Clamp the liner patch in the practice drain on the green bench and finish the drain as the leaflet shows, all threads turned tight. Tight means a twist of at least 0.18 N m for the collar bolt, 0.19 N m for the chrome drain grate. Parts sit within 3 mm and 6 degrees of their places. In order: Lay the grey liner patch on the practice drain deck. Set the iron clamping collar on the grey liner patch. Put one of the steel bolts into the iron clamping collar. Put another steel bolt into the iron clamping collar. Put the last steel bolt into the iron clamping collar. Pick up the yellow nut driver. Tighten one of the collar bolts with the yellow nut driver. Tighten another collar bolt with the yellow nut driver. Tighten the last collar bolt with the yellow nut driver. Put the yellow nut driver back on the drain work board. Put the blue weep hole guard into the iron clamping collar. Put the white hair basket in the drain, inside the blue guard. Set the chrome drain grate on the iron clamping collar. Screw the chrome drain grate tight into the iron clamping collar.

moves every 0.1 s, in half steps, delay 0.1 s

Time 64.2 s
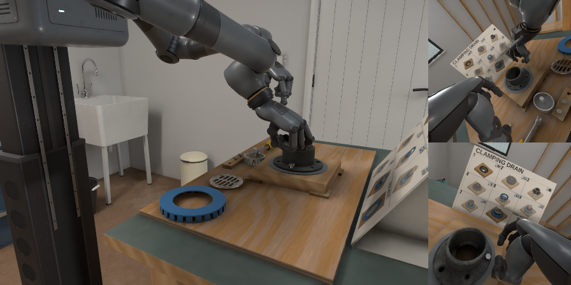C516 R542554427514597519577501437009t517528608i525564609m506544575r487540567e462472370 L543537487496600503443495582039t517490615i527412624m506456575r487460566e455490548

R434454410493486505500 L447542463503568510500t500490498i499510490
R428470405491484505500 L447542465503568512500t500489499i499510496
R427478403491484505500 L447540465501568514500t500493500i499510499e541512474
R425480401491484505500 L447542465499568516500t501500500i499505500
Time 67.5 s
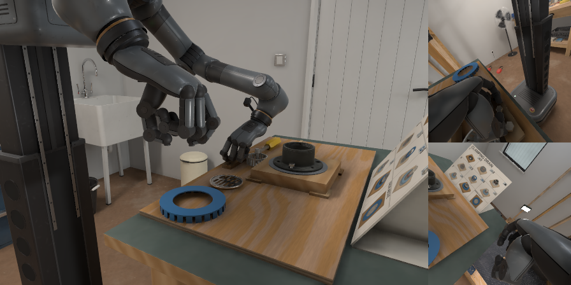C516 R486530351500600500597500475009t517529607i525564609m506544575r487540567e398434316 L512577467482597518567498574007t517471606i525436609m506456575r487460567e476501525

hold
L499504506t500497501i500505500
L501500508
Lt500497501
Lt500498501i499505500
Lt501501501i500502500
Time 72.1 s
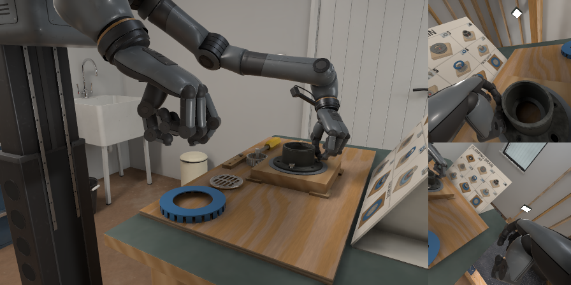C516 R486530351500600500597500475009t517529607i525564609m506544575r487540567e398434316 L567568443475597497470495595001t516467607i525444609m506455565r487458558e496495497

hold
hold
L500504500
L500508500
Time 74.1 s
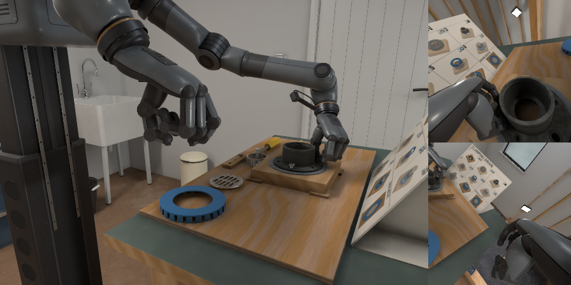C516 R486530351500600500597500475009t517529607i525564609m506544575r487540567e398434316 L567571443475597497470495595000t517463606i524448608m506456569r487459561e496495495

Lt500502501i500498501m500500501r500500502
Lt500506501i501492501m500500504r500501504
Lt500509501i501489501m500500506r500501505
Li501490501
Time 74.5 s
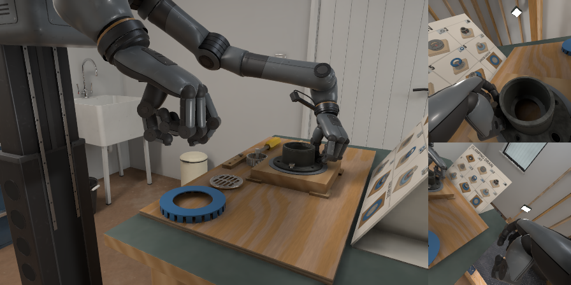C516 R486530351500600500597500475009t517529607i525564609m506544575r487540567e398434316 L567571442475597497470495595000t517465606i525443608m506457571r487459564e496495495

Lt500507502i501492501
Lr500500501
Lt500504501i501496500
Li500498500
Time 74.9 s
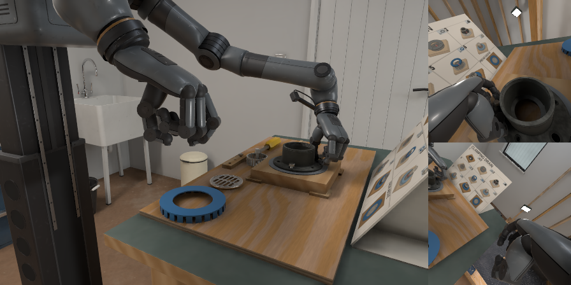C516 R486530351500600500597500475009t517529607i525564609m506544575r487540567e398434316 L567570442475597497470495595010t518472607i526434609m506456575r487460567e496495495

Lt500499500i500501500
Lt500495499i499506499m500500498r500500498
Lt500490497i499509497m500500497r500500497
Lt501489496i499510495
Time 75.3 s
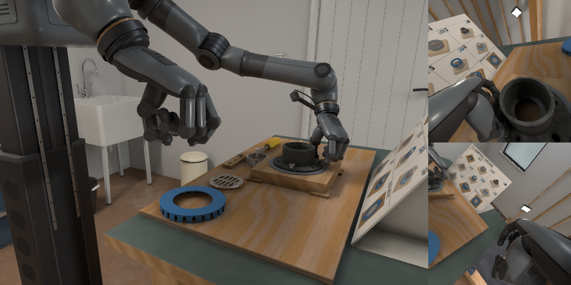C516 R486530351500600500597500475009t517529607i525564609m506544575r487540567e398434316 L567571443475597497470495595007t518470607i525436608m506456574r487460566e496495495

Lt501495498i500505497m500500497r500500497
Lt501498500i500502500m500500497r500500497
L498500500t500503501i500497502m500500497r500500497
Lm500500497r500500497
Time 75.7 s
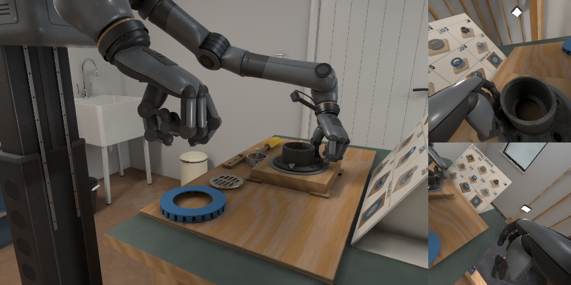C516 R486530351500600500597500475009t517529607i525564609m506544575r487540567e398434316 L568571443475597497470495595002t518467606i525440606m506456571r487460562e496495495

Lt499503501r500499499
L500496500t499503501i500498501m500500501r500499501
L504492500m500500503r500500504
L508490501t500502501m500500506r500500506
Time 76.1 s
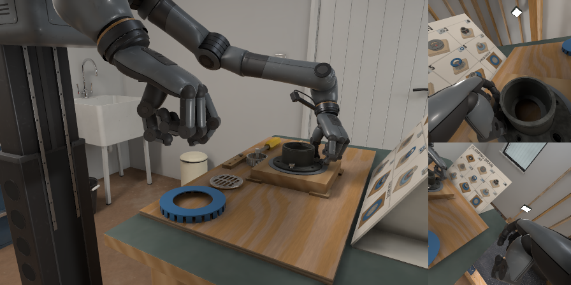C516 R486530351500600500597500475009t517529607i525564609m506544575r487540567e398434316 L567570443475597497470495595007t517470607i526436608m506456569r487459561e497495495

L510488501m500500505r500501505
L512488499m500500504
L512490499
L508494499
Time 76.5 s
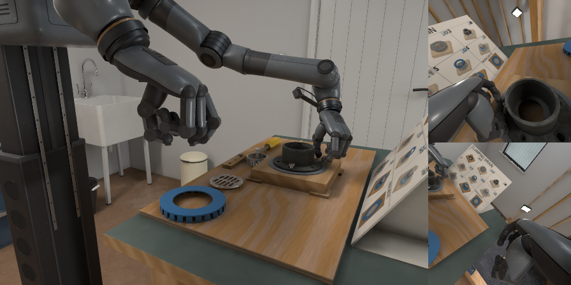C516 R486530351500600500597500475009t517529607i525564609m506544575r487540567e398434316 L569568443475597497470495595009t517472608i526436609m506456574r487460566e498493494

hold
hold
hold
hold
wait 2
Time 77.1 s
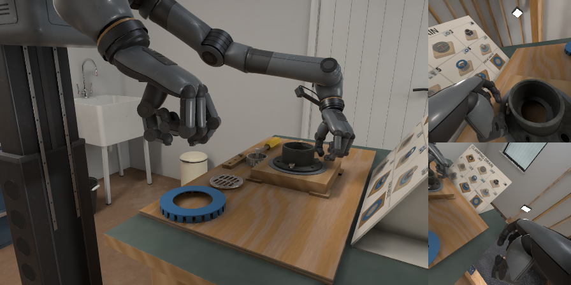C516 R486530351500600500597500475009t517529607i525564609m506544575r487540567e398434316 L570567442475597497470495595009t517472608i526436609m506456575r487460567e499492493

L492500499498508500500t500505500i500495500
L484500497496516500500
L480500496494518499500
L482502496494516499500
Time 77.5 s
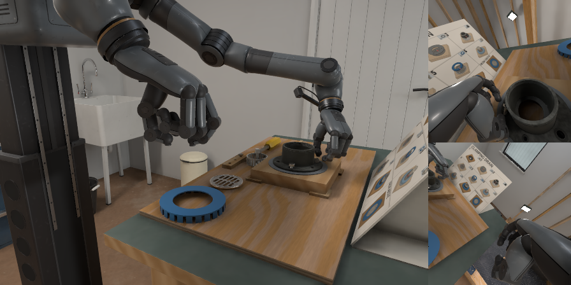C516 R486530351500600500597500475009t517529607i525564609m506544575r487540567e398434316 L568568442475597497479498598015t517476608i526431609m506456575r487460567e498492493

L488508499496510500500
L492510499
L496506500
hold
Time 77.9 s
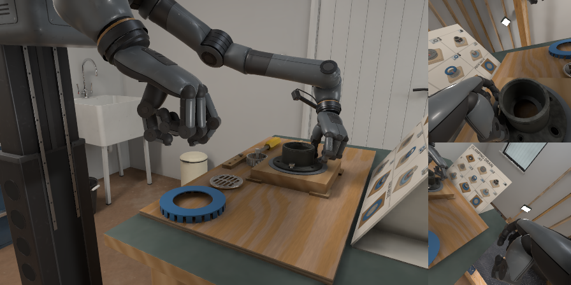C516 R486530351500600500597500475009t517529607i525564609m506544575r487540567e398434316 L566569442475597496483499599016t517476608i526431609m506456575r487460567e498493492

L500500500
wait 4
L500502500500514500500
L498502498500526500500
L497502494500526500500
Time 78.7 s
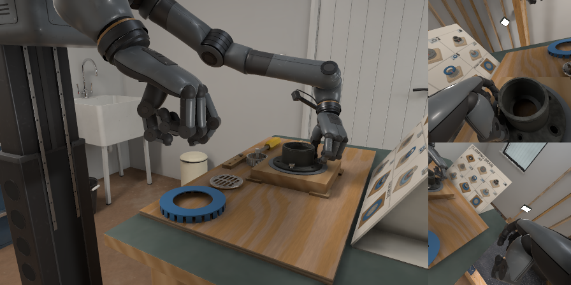C516 R486530351500600500597500475009t517529607i525564609m506544575r487540567e398434316 L566570442475597498489500599016t517476608i526431609m506456575r487460567e501489486

L494506495500516500500e524448432
L496506500e516460453
L498504504502500500500
hold
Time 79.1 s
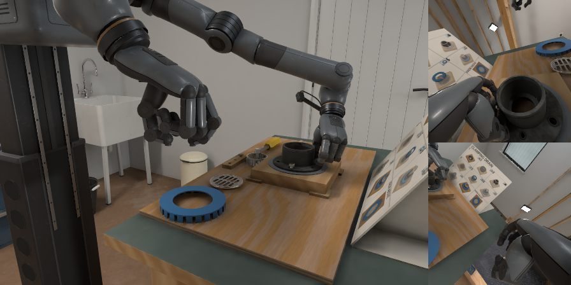C516 R486530350500600500597500475009t517529607i525564609m506544575r487540567e398434316 L565570441475597500499499600016t517476607i526431609m506456575r487460567e505481476

hold
hold
hold
L508502501497498494500e489530553
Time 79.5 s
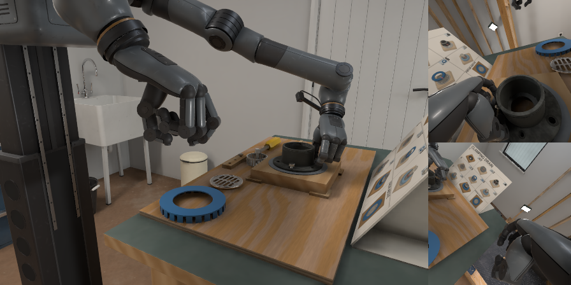C516 R486530351500600500597500475009t517529607i525564609m506544575r487540567e398434316 L565570442475597501499499600015t517476607i526431609m506456575r487460567e505481476

L506498501495498488500t500502501
L498498504
L496500504
L500504500
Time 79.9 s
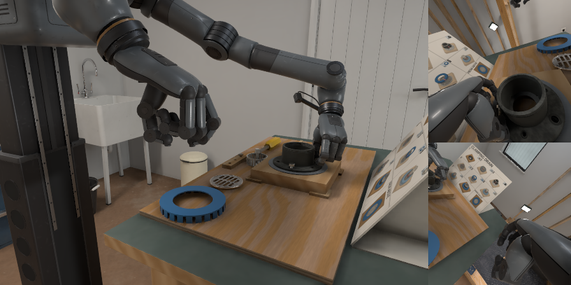C516 R486530351500600500597500475009t517529607i525564609m506544575r487540567e398434316 L566570441480598499498500600016t518477608i526431609m506456575r487460567e502488489

Lt500499500
L498504498
Lt499499500
hold
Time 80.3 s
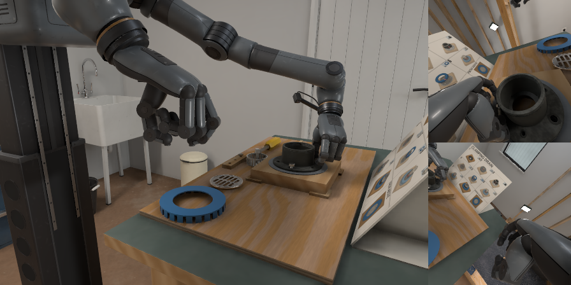C516 R486530350500600500597500475009t517529607i525564609m506544575r487540567e398434316 L566570441480598499498501600017t518477608i526431609m506456575r487460567e502488489

hold
L500504500
hold
hold
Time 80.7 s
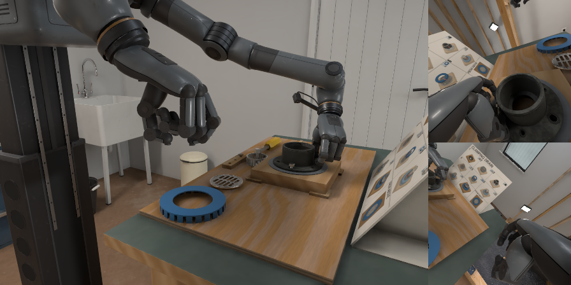C516 R486530351500600500597500475009t517529607i525564609m506544575r487540567e398434316 L566570442480598499498501600016t518476607i526431609m506456575r487460567e502488488

hold
L500502500t499498500i500502500
Lt500496500i500505500
hold
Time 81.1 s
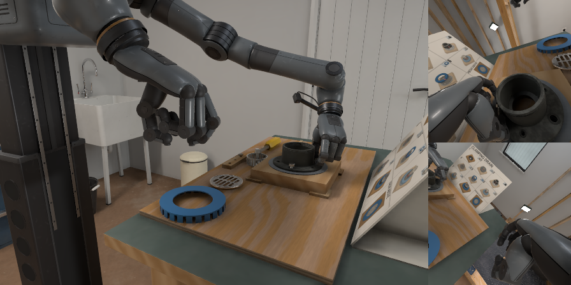C516 R486530351500600500597500475009t517529607i525564609m506544575r487540567e398434316 L566570442480598499498501600016t517476607i526431609m506456575r487460567e502488489

Li500505500
Lt500498501i500505500
Lt500498501i500505500
Lt500498500i500505500
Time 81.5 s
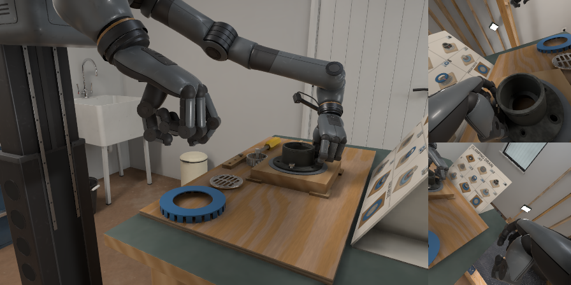C516 R486530351500600500597500475009t517529607i525564609m506544575r487540567e398434316 L566570442480598499498501600008t518472607i525438609m506456575r487460567e502488489

Lt500501500i500501500
Lt500499499i500502498m500500498r500500499
Lt500498499m500500497r500500497
Lt500497500i500503499
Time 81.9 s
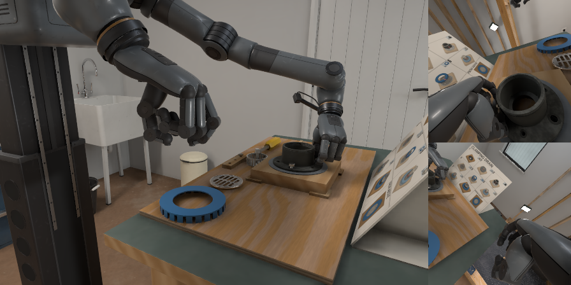C516 R486530351500600500597500475009t517529607i525564609m506544575r487540567e398434316 L566570441480598499498501600008t518472607i525440608m506456574r487460566e502488489

Lm500500497r500500497
Lm500500497r500500497
Lt500498499m500500497
Lm500500497r500499498
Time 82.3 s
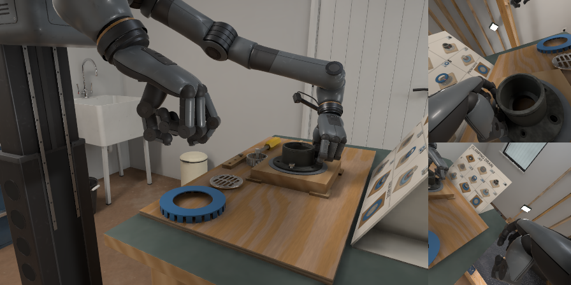C516 R486530351500600500597500475009t517529607i525564609m506544575r487540567e398434316 L566570441480598499498501600007t517472608i525440609m506456570r487460562e502488489

hold
hold
L500500500m500500499r500499499
L500496500
L500492500
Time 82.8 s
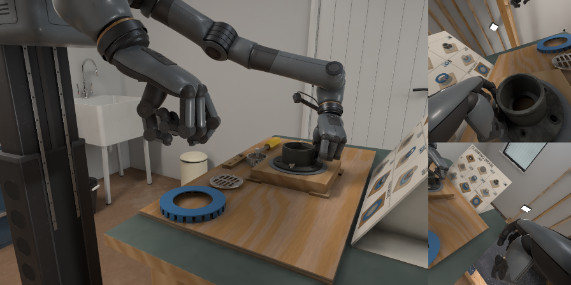C516 R486530351500600500597500475009t517529607i525564609m506544575r487540567e398434316 L566570441480598499498501600007t517471608i525440609m506456568r487459560e502488489

L502490500
L504488498
L506488497
L508490497
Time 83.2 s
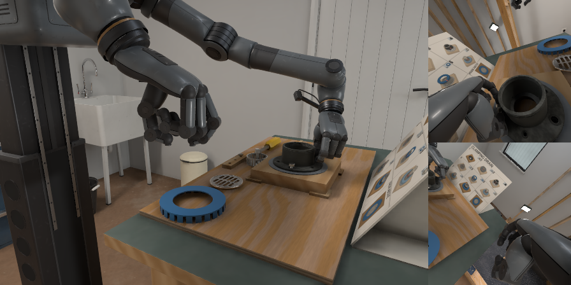C516 R486530351500600500597500475009t517529607i525564609m506544575r487540567e398434316 L567568441480598499498501600007t517471608i525440609m506456567r487458560e502487489

L509490495
L506492497
L502498500
hold
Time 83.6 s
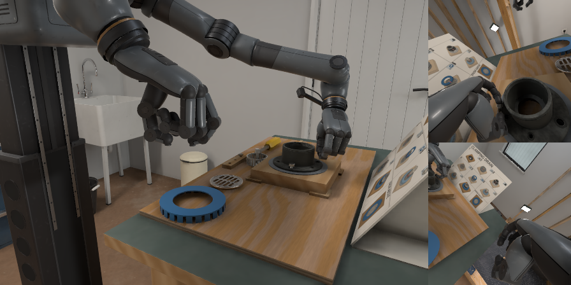C516 R486530351500600500597500475009t517529607i525564609m506544575r487540567e398434316 L568566440480598499498501600007t517471608i525440609m506456567r487458560e503486488

hold
hold
hold
hold
L508496519500492498500
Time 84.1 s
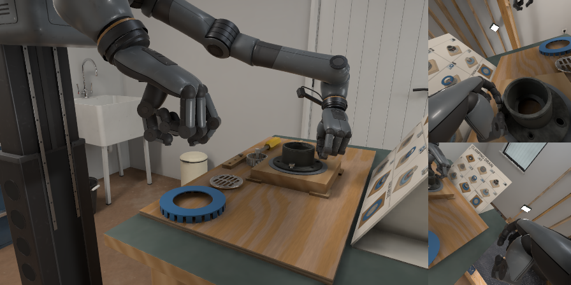C516 R486530351500600500597500475009t517529607i525564609m506544575r487540567e398434316 L568566441480598499498501600007t517471608i525440609m506456567r487458560e503486488

L515490537500482498500
L517488552500476500500
L519490554500474500500
L515494560500472498500
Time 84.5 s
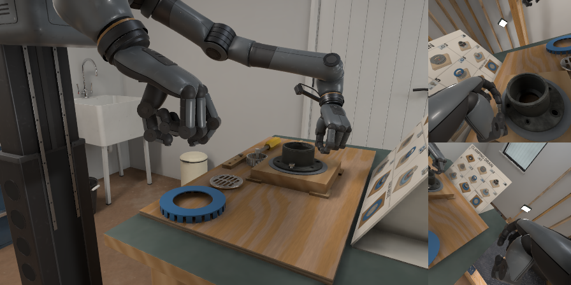C516 R486530351500600500597500475009t517529607i525564609m506544575r487540567e398434316 L571564449481598496485501599007t517471608i525440609m506456567r487458560e501488496

L508500565500468498500
L501504572498466500500
L497508574498464500500e463508575
L495510576500464500500
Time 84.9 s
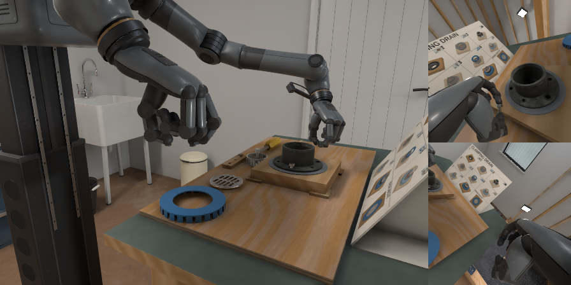C516 R486530351500600500597500475009t517529607i525564609m506544575r487540567e398434316 L573565465484598491459501591007t517471608i525440609m506456567r487458560e493491515

L495510574500464502500
L498514566498468502500
L499522558498472500500
L502530548500476500500
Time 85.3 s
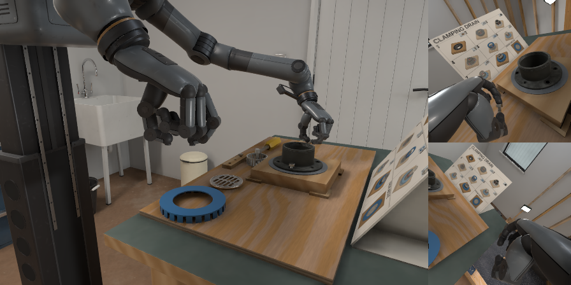C516 R486530351500600500597500475009t517529607i525564609m506544575r487540567e398434316 L572567478486598488440501580007t517471608i525440609m506456567r487458560e487492524

L502536540500480500500
L505538535500482500500
L503540530500484502500t502497498
L502534522500490502500
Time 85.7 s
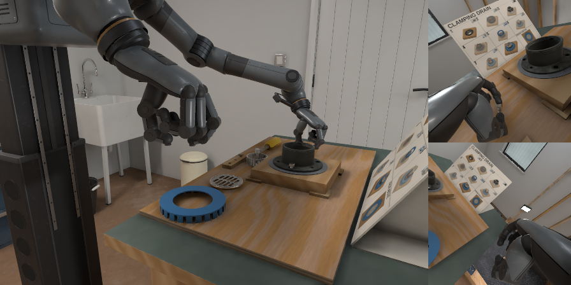C516 R486530351500600500597500475009t517529607i525564609m506544575r487540567e398434316 L573576487487598485428501569007t517471608i525440609m506456567r487458560e483494526

L501528514500494500500
hold
L500504500
hold
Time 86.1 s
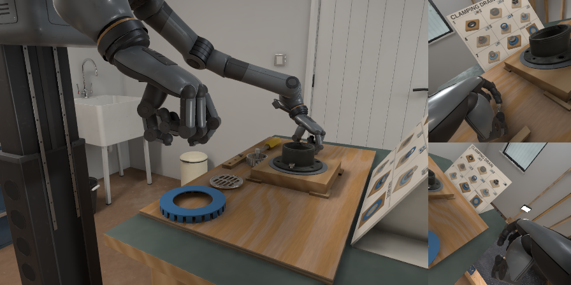C516 R486530351500600500597500475009t517529607i525564609m506544575r487540567e398434316 L573579489488598485426501567006t518471607i525439609m506456567r487458560e483495524

L500502500
hold
hold
L500506500
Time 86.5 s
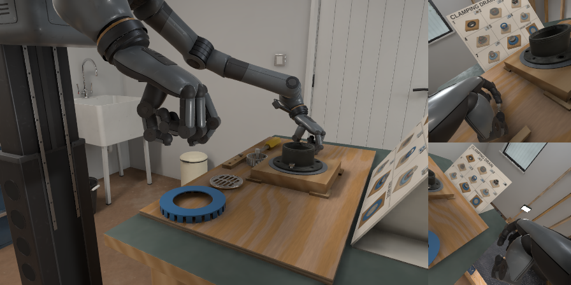C516 R486530351500600500597500475009t517529607i525564609m506544575r487540567e398434316 L573579489488598485426501567006t518471607i525439609m506456567r487458560e483495524

L500508500t500498499
hold
hold
hold
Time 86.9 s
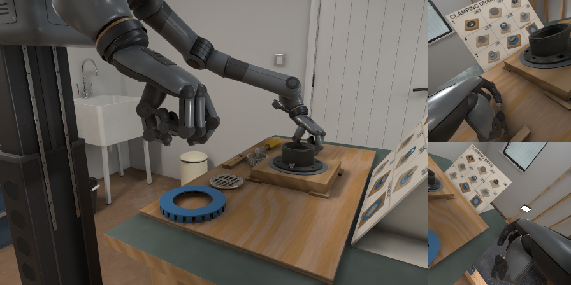C516 R486530351500600500597500475009t517529607i525564609m506544575r487540567e398434316 L573580489488598485426501567006t519471607i525439609m506456567r487458560e484496523

L500504502t500499500i500502500
L500502502t500500501i500501500
Lt500501500i500499500
Lt500502500i500498499
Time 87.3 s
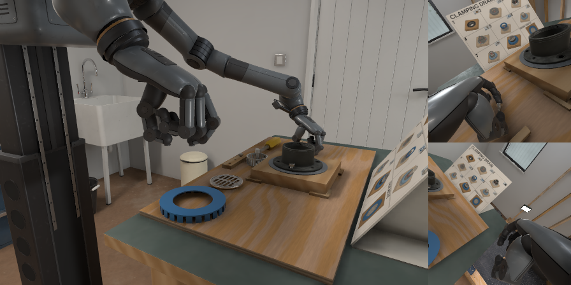C516 R486530351500600500597500475009t517529607i525564609m506544575r487540567e398434316 L573579489488598485426501567007t519471607i525438610m506456567r487458560e484495524

L500502502t500503501i500497500
L500498500t500504501i500497500
L500488500t500504500i500496500
L500480500t499502500i500496500m500500503r500501503
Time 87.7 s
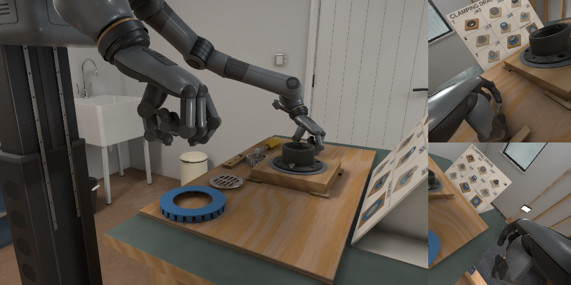C516 R486530351500600500597500475009t517529607i525564609m506544575r487540567e398434316 L573579489487598485426501567013t519475608i526435609m506456567r487458560e483495524

L500476500t499500500m500500505r500501504
L498478500m500500506r500501505
hold
L500496500m500500503r500500503
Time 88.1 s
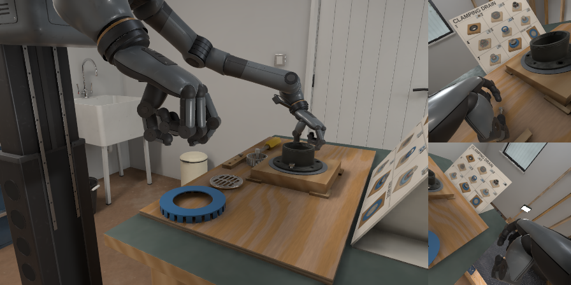C516 R486530351500600500597500475009t517529607i525564609m506544575r487540567e398434316 L573575489488598485426501567015t518476608i526432609m506456573r487460565e482494527

hold
Lr500500501
hold
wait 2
L500502504510476501500t500498499i500502499
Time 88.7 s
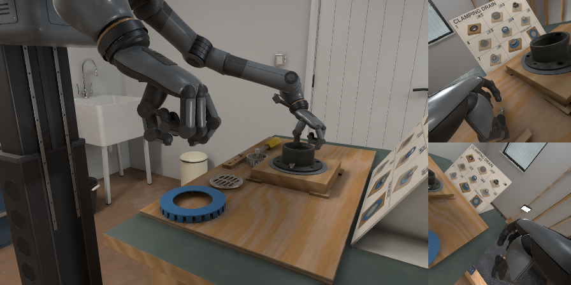C516 R486530351500600500597500475009t517529607i525564609m506544575r487540567e398434316 L573575489488598485426501567015t518476608i526432609m506457575r487459566e482494527

L500502504520452504500t500496499i500504498m500500498r500500498
L496502500522440502500t500499500i500501500m500499500r500501500
L498500498524438500500m500500501r500500501
L498500498526436500500m500500501
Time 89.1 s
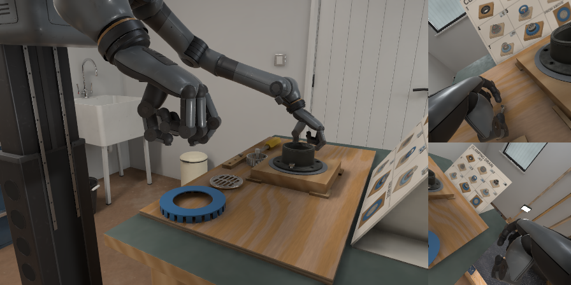C516 R486530351500600500597500475009t517529607i525564609m506544575r487540567e398434316 L572575490489599496406491534012t518474607i526434609m506456574r487460566e477496530

L502500498530424499500
L502502500534412497500
L500500498535408491500
L498502500537410487500
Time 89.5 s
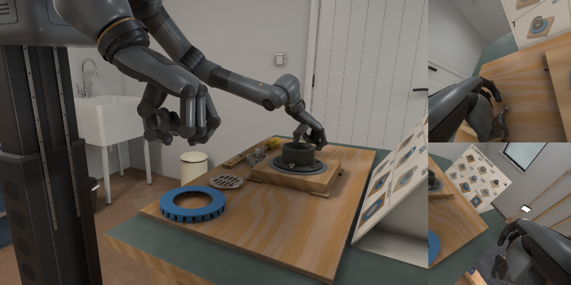C516 R486530351500600500597500475009t517529607i525564609m506544575r487540567e398434316 L572575490489599512404492473013t518474608i526433609m506456575r487460567e476505518

L498502498537412485500
L498502498536418483500
L498502496529436487500
L498500498521454492500
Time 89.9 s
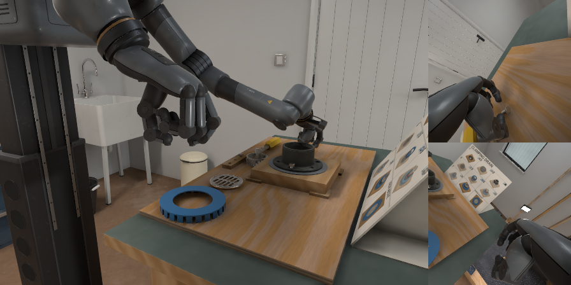C516 R486530351500600500597500475009t517529607i525564609m506544575r487540567e398434316 L572576490488595529435514426013t518474608i526433609m506456575r487460567e484506496

L498498500510476497500
L498500502504492498500
hold
hold
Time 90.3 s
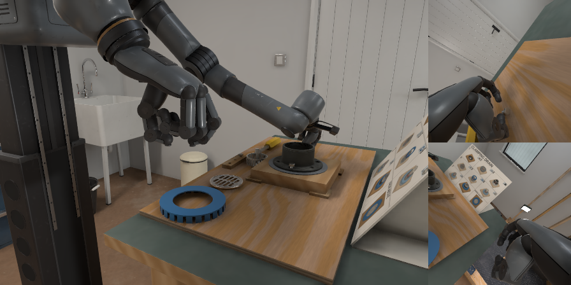C516 R486530351500600500597500475009t517529607i525564609m506544575r487540567e398434316 L572576490487594532443519420013t518474608i526433609m506456575r487460567e487505490

hold
hold
hold
hold
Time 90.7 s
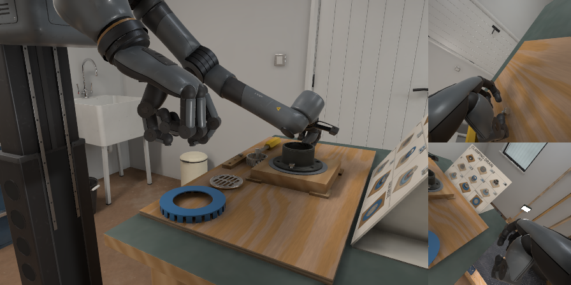C516 R486530351500600500597500475009t517529607i525564609m506544575r487540567e398434316 L572576490487594532443519420013t518474608i526433609m506456575r487460567e487505490

L500500500500502500500
L500502496500512500500
L503504490500524500500
L503506488500524500500
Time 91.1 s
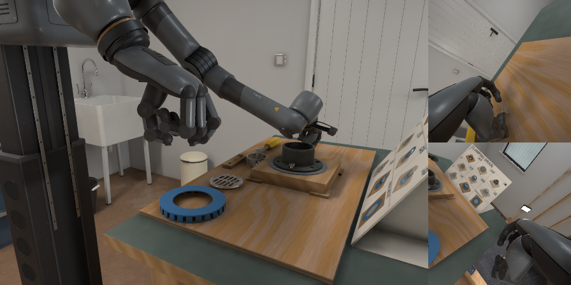C516 R486530351500600500597500475009t517529607i525564609m506544575r487540567e398434316 L573576489489594533436519425013t518474608i526433609m506456575r487460567e485506492

L503510492500518500500
L502512496500510500500
L500512500
L500508500
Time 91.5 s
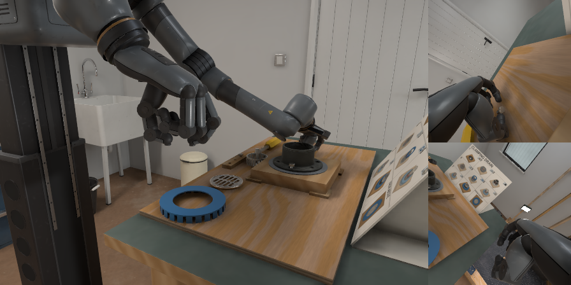C516 R486530351500600500597500475009t517529607i525564609m506544575r487540567e398434316 L573578488492594534430519431013t518474608i526433609m506456575r487460567e484507494

hold
hold
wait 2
L500502500498500504500t500495501i499505500
L500502500497500508500
